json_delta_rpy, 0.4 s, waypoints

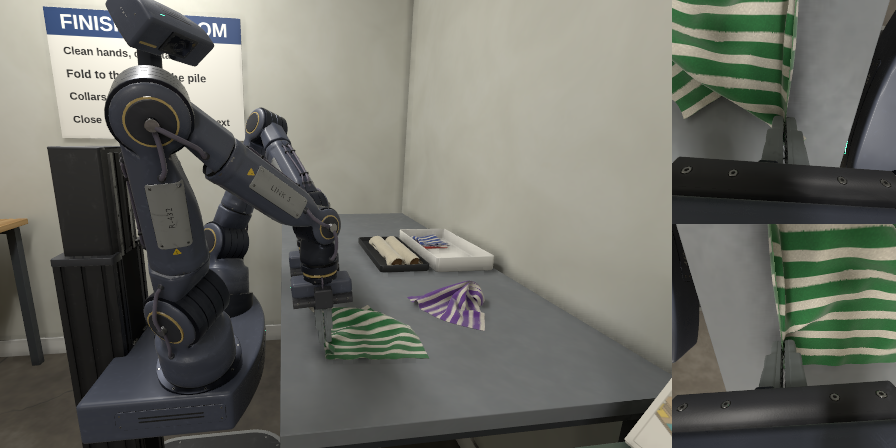R 305 -188 34, 8 1 -100, 100 0 8, 2. L 304 -35 35, 7 -1 -100, -100 1 -7, 2. Base. Camera 228 -818 401, 15 96 -22, 99 -15 1

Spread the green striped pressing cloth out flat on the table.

{"right": {"position": {"x": 5.8, "y": -2.1, "z": 17.1}, "rotation": {"roll": -0.6, "pitch": -0.1, "yaw": -0.2}, "grip": 0.03}, "left": {"position": {"x": 5.3, "y": 1.8, "z": 16.5}, "rotation": {"roll": 0.4, "pitch": -0.2, "yaw": 0.2}}, "base": {"forward": 0.0, "left": -0.2, "turn_left": 0.0}}
